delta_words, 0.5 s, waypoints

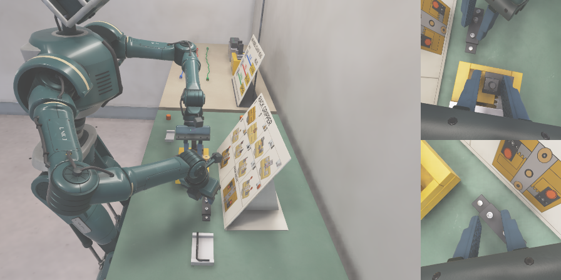R 16 666 728, 21 90 38, 86 1 -51, 30. L -31 600 827, 2 88 -47, -100 2 1, 29. Base. Camera 705, 2 53 85, 100 -5 0

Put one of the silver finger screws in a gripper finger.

R right 4 down 14 away 8 close 30 L left 3 up 51 away 32 tipaway 1 ccw 6
